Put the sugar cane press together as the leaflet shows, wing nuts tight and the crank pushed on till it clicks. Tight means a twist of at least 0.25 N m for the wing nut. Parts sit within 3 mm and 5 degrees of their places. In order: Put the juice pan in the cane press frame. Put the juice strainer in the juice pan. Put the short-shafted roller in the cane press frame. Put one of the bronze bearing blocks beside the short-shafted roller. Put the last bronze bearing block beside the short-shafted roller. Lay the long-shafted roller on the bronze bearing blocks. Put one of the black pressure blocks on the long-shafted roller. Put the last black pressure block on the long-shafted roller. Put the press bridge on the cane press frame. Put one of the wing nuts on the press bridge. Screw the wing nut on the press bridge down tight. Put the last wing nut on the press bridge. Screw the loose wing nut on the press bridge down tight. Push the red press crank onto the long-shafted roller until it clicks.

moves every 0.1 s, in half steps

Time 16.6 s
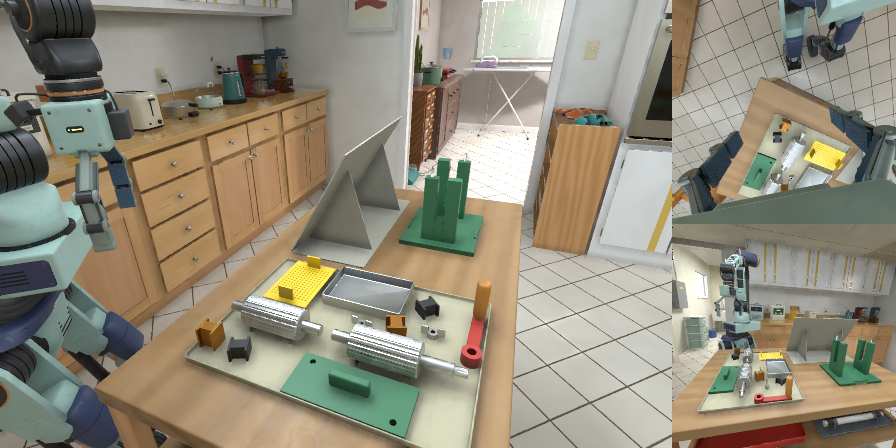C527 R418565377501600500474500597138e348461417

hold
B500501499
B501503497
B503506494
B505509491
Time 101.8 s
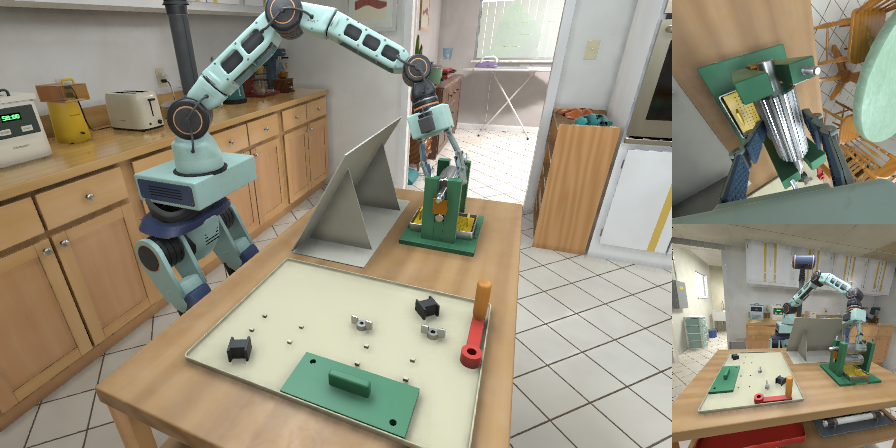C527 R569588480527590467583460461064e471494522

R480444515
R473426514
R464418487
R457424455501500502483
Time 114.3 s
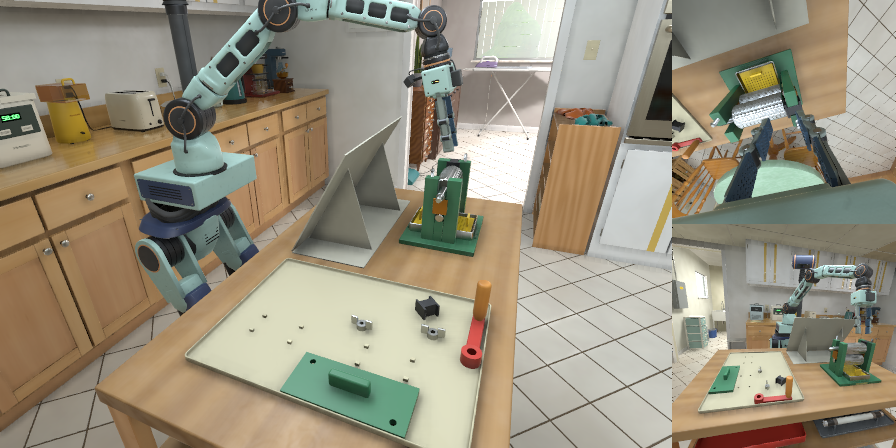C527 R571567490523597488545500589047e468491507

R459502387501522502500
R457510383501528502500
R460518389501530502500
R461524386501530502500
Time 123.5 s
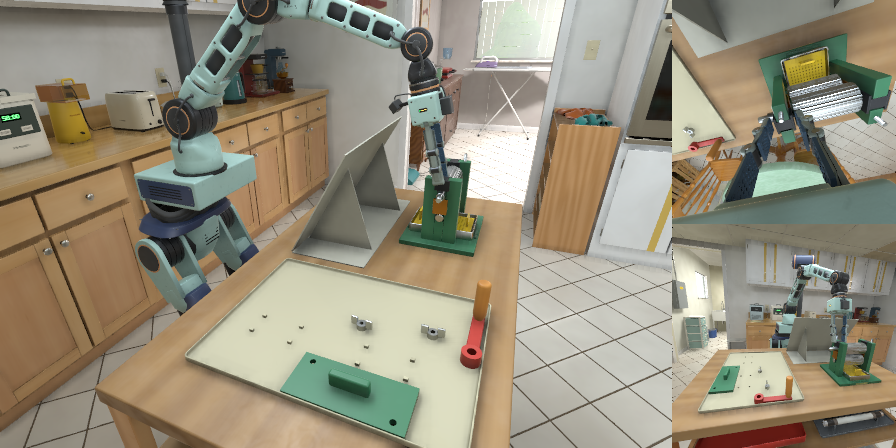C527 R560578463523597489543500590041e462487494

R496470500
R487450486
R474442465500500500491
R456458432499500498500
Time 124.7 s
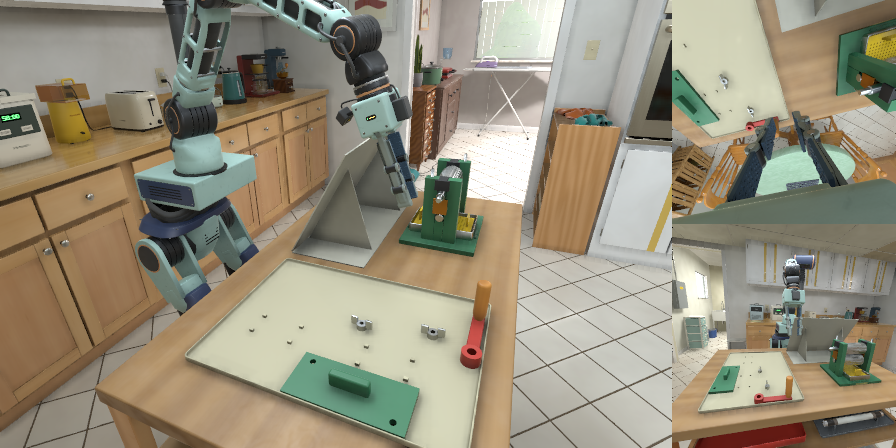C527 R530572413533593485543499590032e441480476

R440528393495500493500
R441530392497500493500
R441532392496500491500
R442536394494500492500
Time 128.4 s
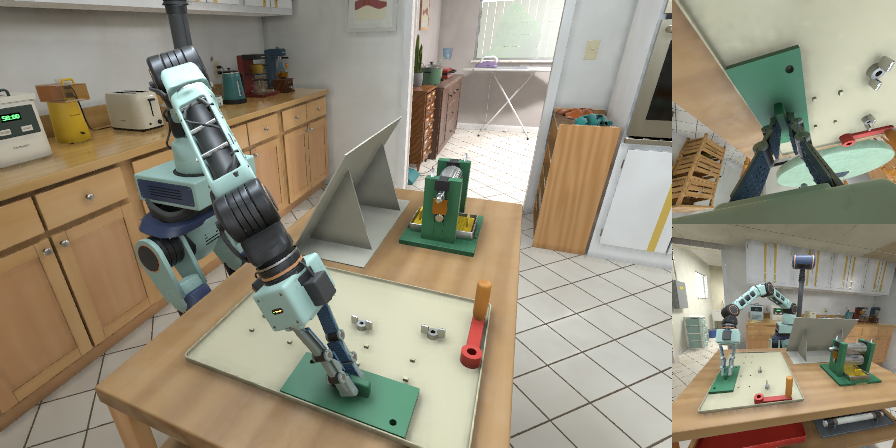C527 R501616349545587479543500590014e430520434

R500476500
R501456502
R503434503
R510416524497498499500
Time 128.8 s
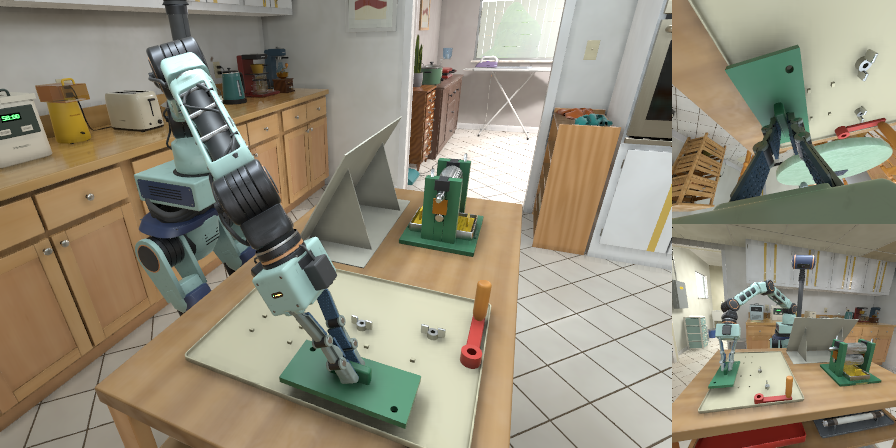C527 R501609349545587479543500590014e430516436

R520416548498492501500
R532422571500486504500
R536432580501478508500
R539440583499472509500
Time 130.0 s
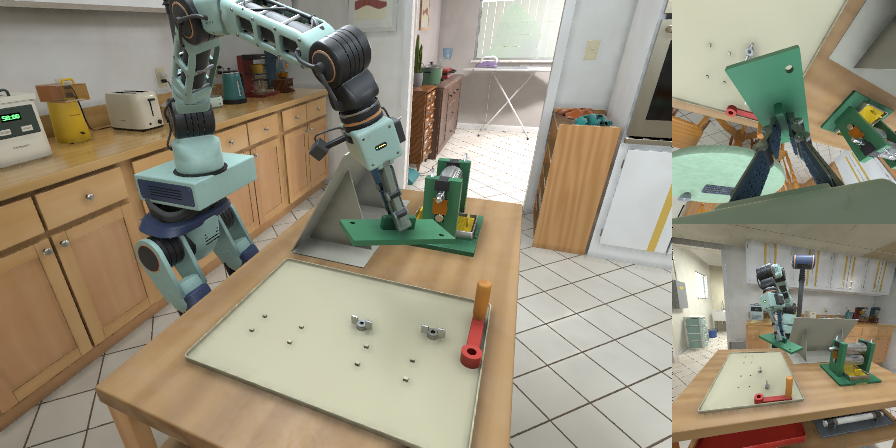C527 R527575404535593510471500596014e438494455

R542454593503458501500
R541458591504460498500
R542458593506460498500
R541460591507460497500
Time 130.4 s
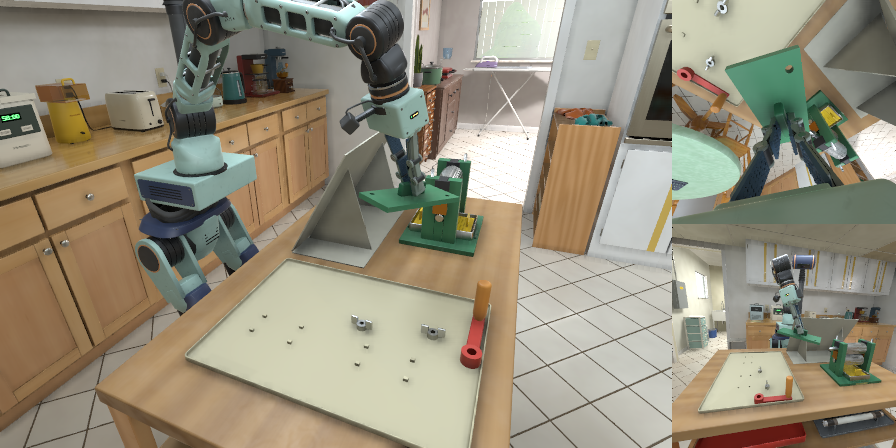C527 R535568421530593521446498584014e443494458

R543462592507460495500
R543466591506462493500
R542464595508462492500
R542466595507462491500
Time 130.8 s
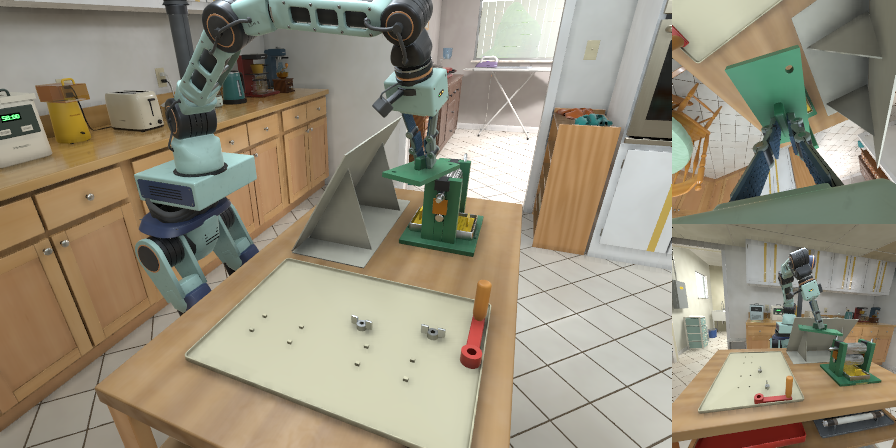C527 R545562442525590534423497564014e451497461

R541472591507466491500
R538476584508474492500
R532482571506482493500
R521486550502488495500
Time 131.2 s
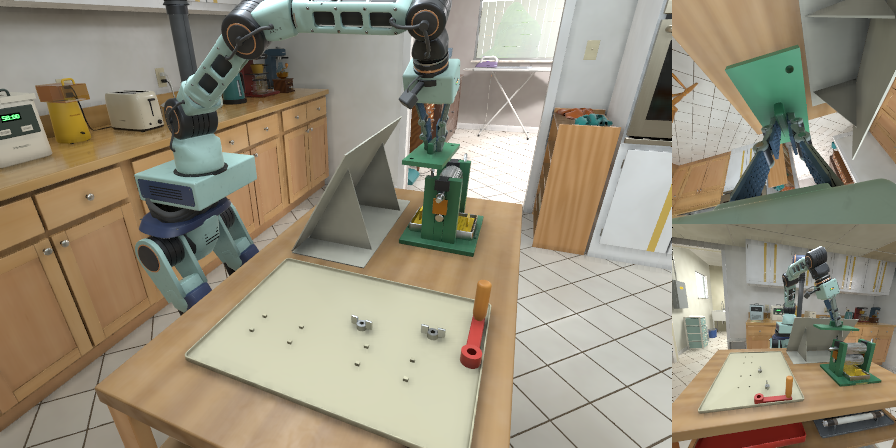C527 R555558462522587544411499545014e458501465

R512488529501494497500
R503490512
hold
hold
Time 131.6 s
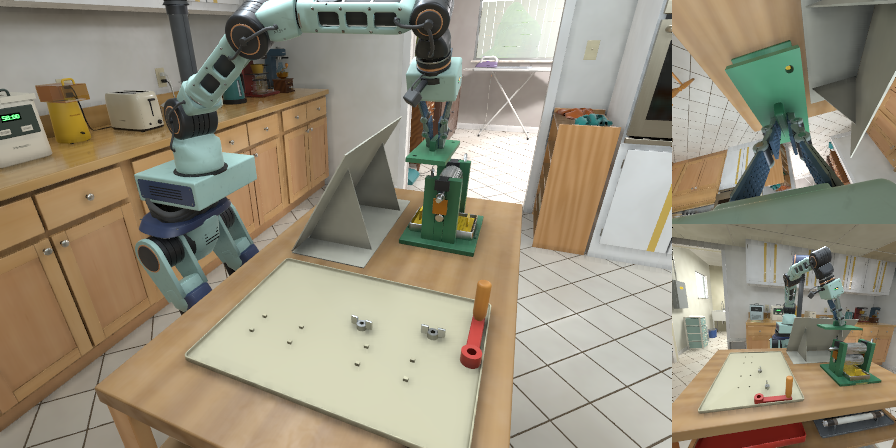C527 R556558464521587544410500544014e459501466

R497492499502500499500
hold
B500502500
B501508499
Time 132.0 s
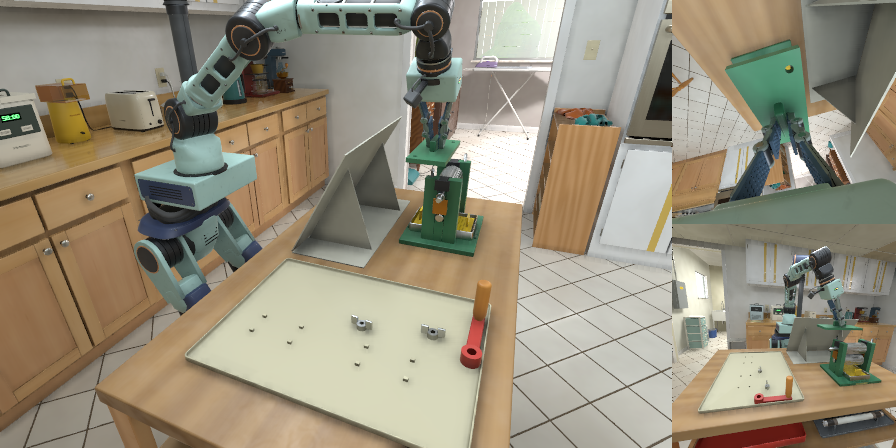C527 R556558465521587545410499544014e460501466

B501517499
B501524499
B502528499
B502528498
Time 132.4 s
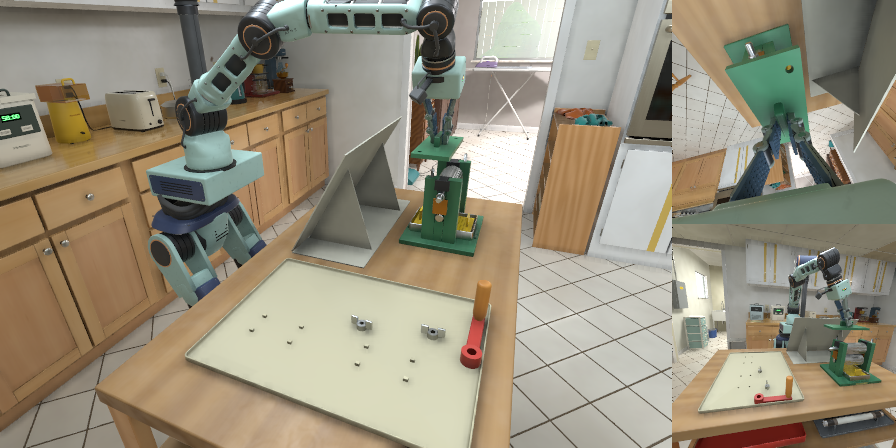C527 R561558474521587544410499544014e464501474

B502524498
B501518499
B501508500
hold
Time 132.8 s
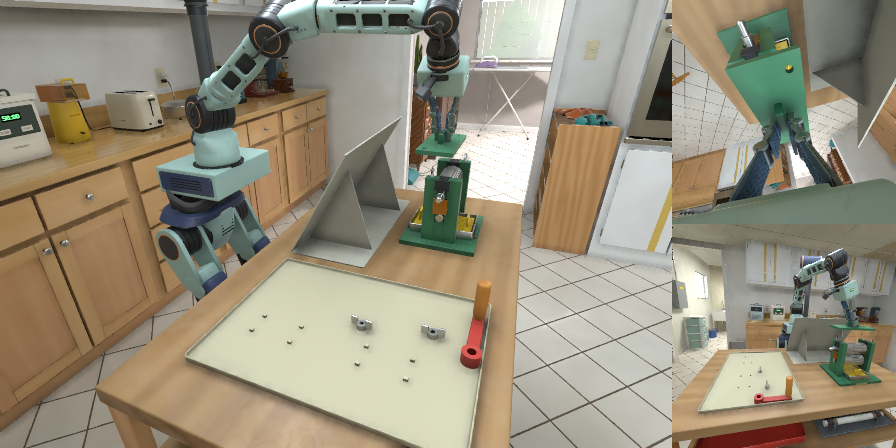C527 R564558479521587544410499544014e468501481

hold
hold
hold
hold
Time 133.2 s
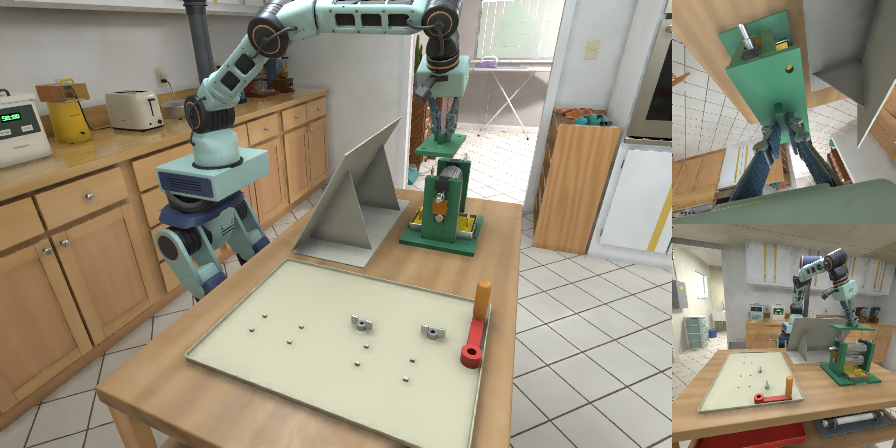C527 R564558478521587544410499545014e467501481

hold
R500492506
R507494517500498500500
R512500528
R512506534501498497500
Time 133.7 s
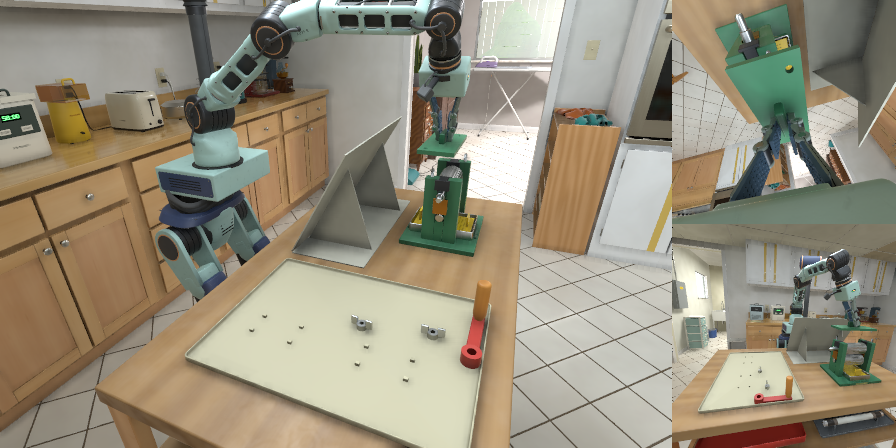C527 R565558481521587544410499544014e469502482

R508510525
R500510511
R498506501
R497498499
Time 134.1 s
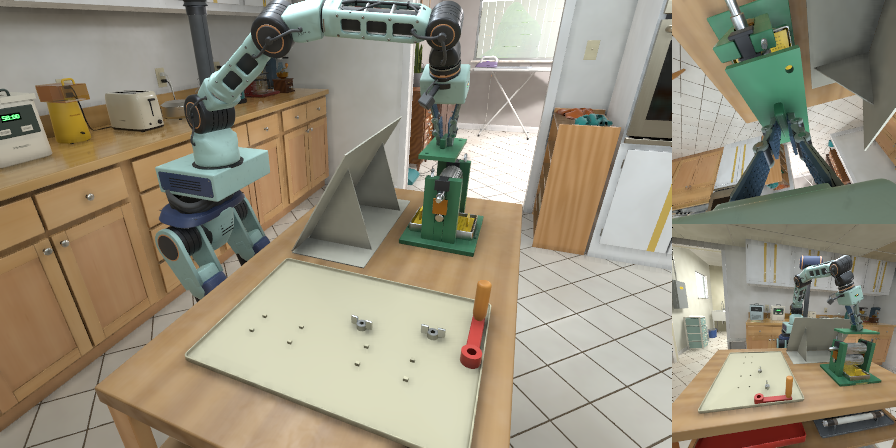C527 R567563485521587545410500543014e469501482

R497492499500498500500
hold
hold
hold
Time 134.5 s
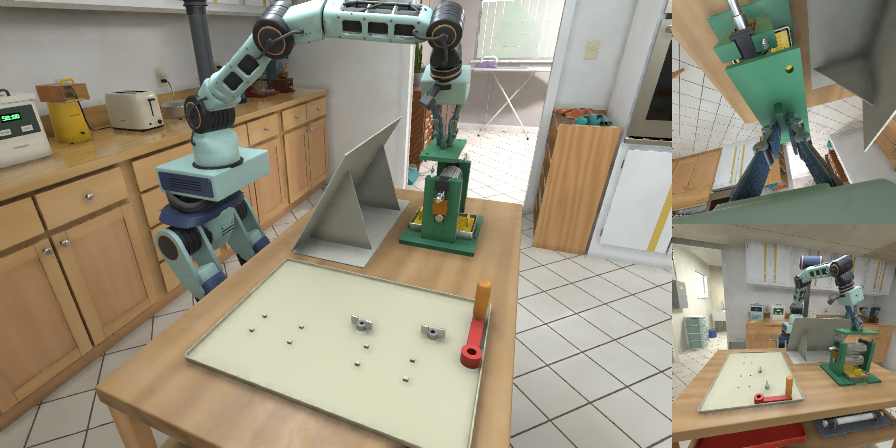C527 R567563485521587545409500542014e469502483

hold
R496490500
R494488500
hold
hold
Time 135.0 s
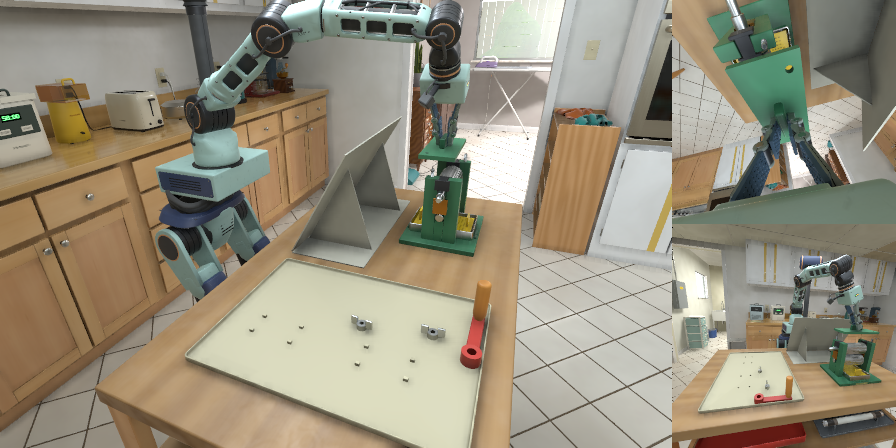C527 R567562485521587545410500543014e469501483

hold
hold
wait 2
R501494491
R503496481
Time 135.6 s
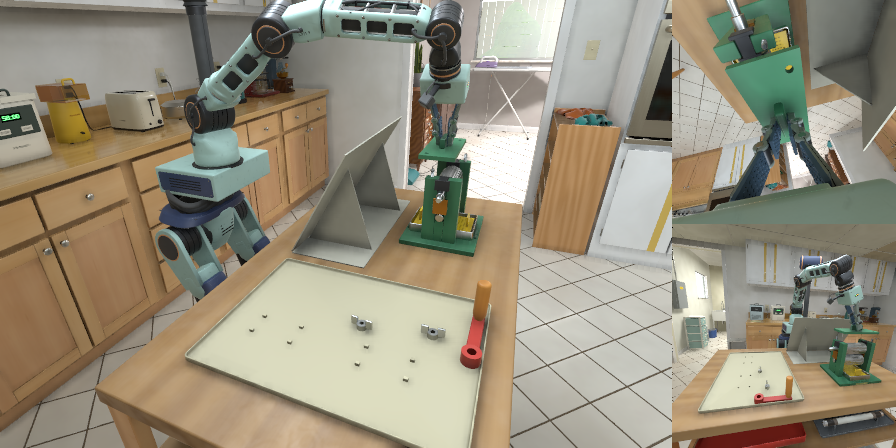C527 R567563485521587545409500542014e469502482

R508500468
R511502465
R508506473499502498500
R503506488
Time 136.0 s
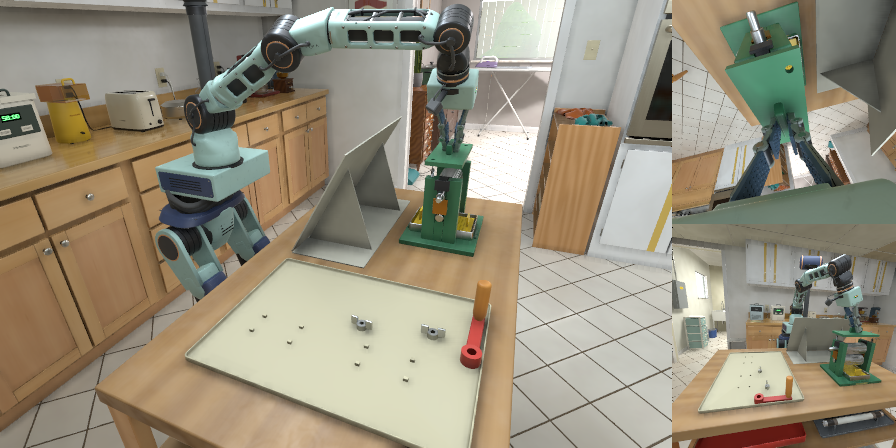C527 R570565478521587545410500543014e473509481

hold
hold
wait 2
R497494499
R497498499
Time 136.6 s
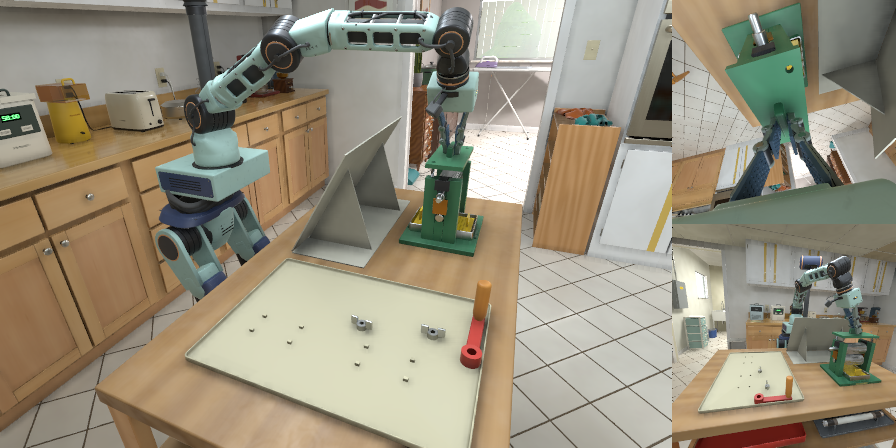C527 R570566478522587544410500543014e473509481

R497500499
R497500499
R496498500
hold
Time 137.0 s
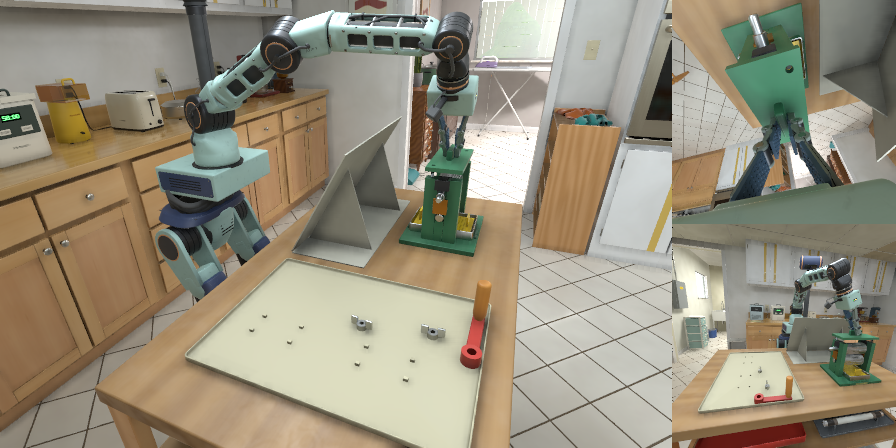C527 R570568478522587544410500543014e473509480

hold
R498490501
hold
hold
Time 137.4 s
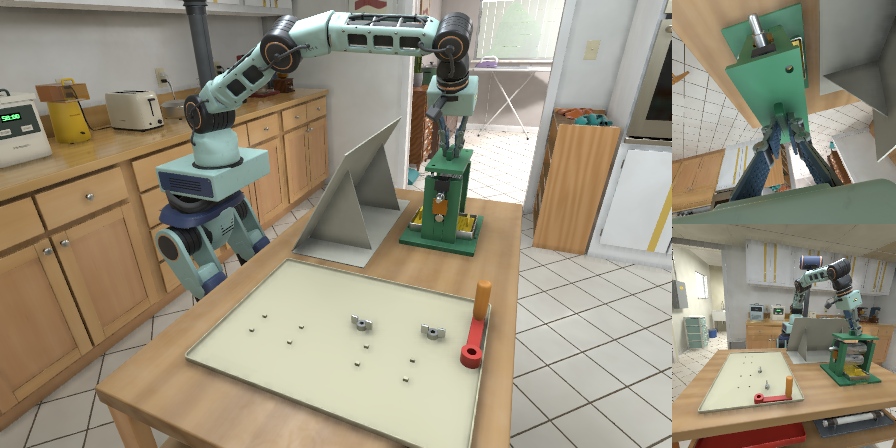C527 R570568478522587544410500543014e473509480

R497502499
R497510499
R497514499
R496514502500498500512
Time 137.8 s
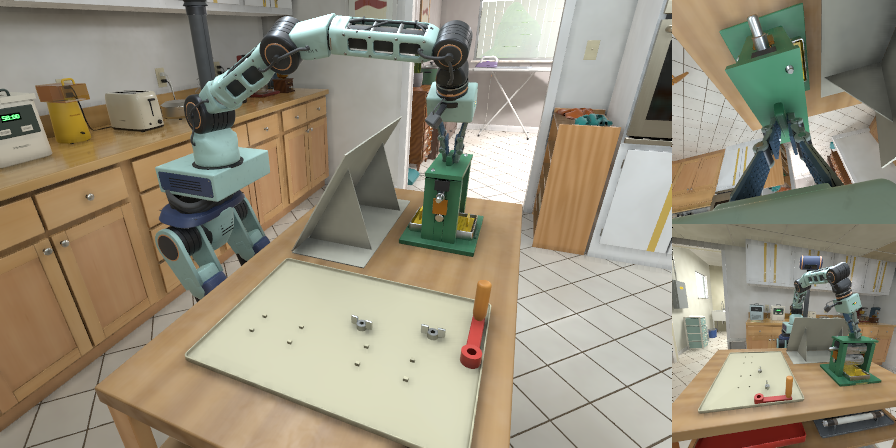C527 R570572478521587544410500543014e473509480

R496506502
R497500499500500500500
hold
hold
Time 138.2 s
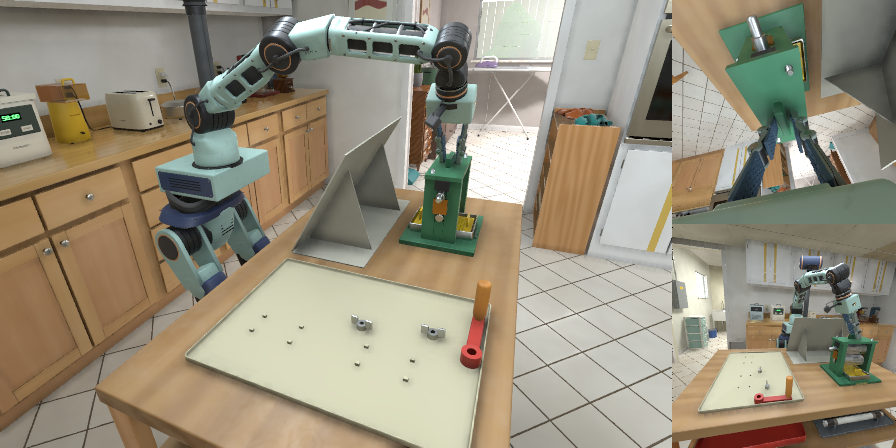C527 R570572478522587545410500543026e473510480

hold
hold
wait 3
R502502499
hold
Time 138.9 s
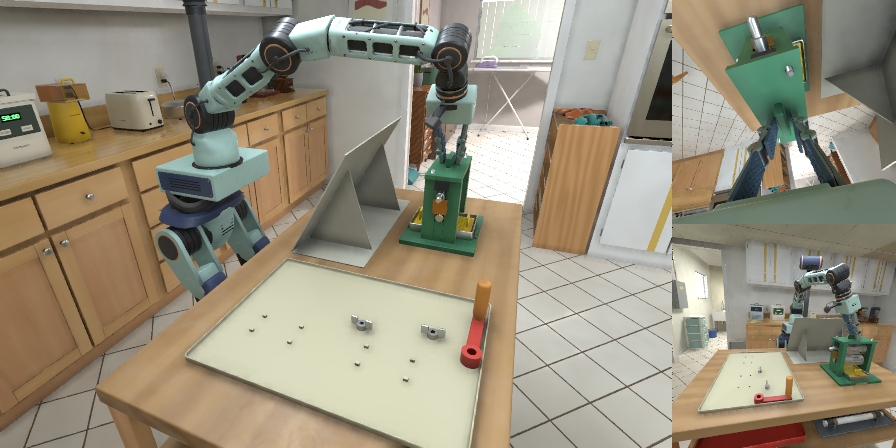C527 R570572478521587545410500543026e473510480

hold
hold
R499488498
R498474494
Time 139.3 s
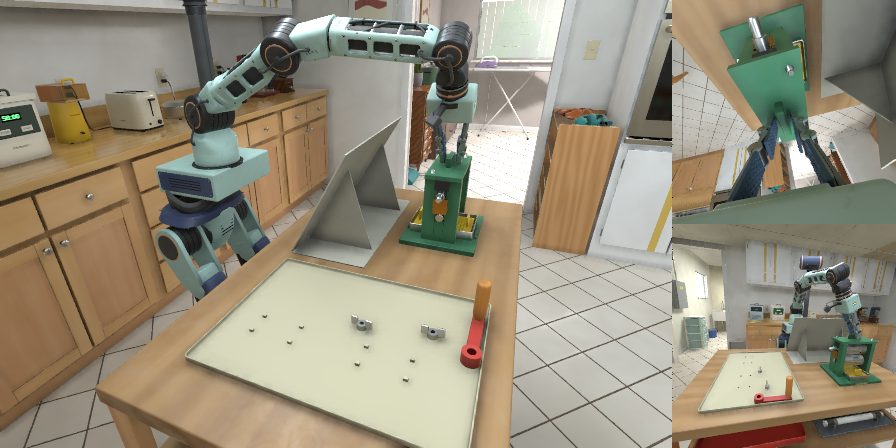C527 R570571477521587545410500543026e473510480

R492454482500502500500
R484444463498506501495
R470460430495514504500
R460486400495526509500
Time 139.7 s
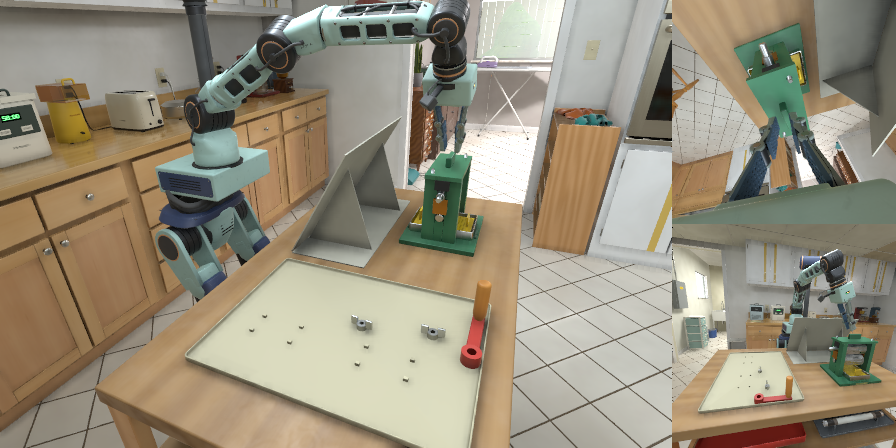C527 R565561466523588541413500550021e472509479

R456508386494540511500
R456522391491550510500
R457526392491554508500
R456530391492556508500
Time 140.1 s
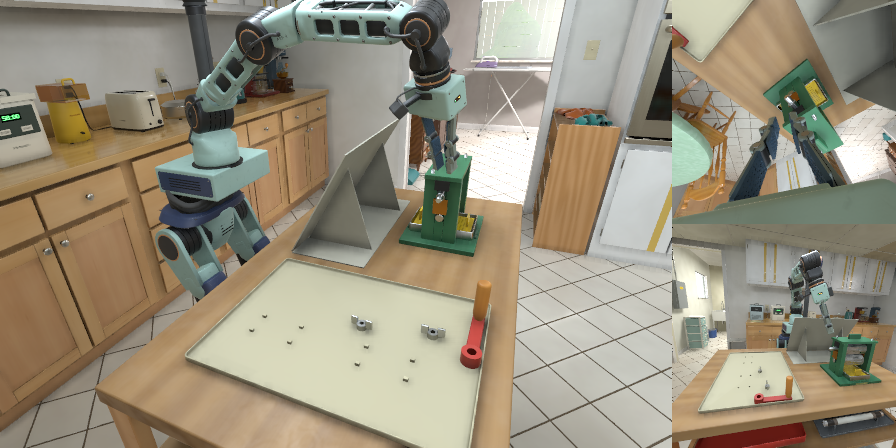C527 R555566442529592526438497579021e463504473

R459534393493556505500
R459538393493558503500
R459538392493558499500
R459542393494558496500
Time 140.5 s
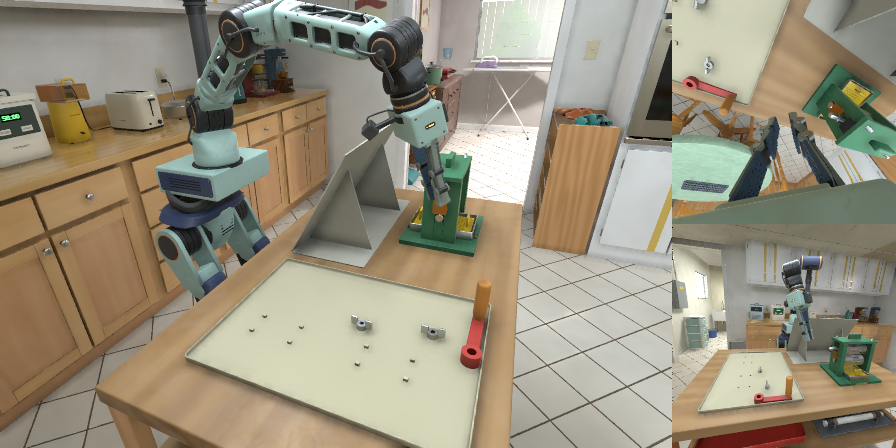C527 R547573421535593511472499596021e456501470

R460546395496558495500
R464546398495556493500
R464552400496554491500
R466556404497550488500
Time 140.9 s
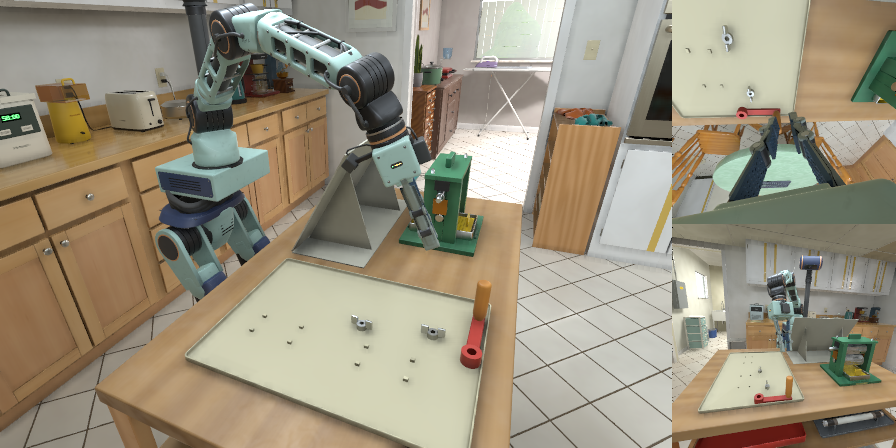C527 R538586396541591491519501598021e452502466

R470562408497542488500
R477562425498528490500
R487556449500516494500
R496544471
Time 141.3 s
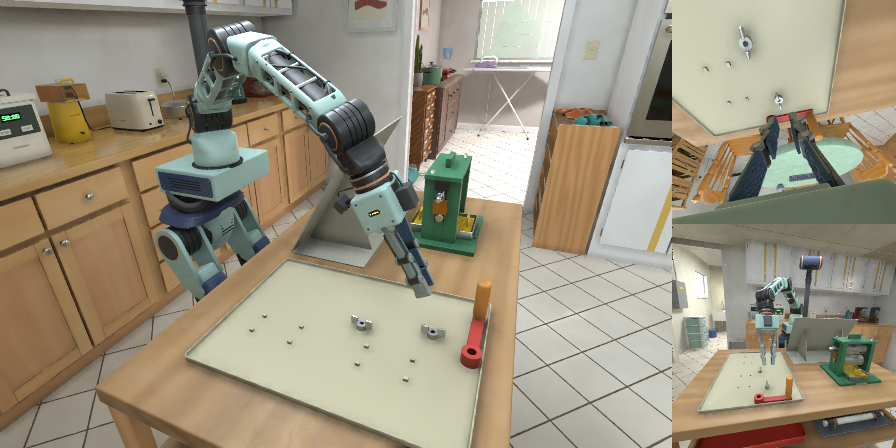C527 R533598381544588483538499593021e450510460

R502528488
R503514497498500501500
hold
R500500500
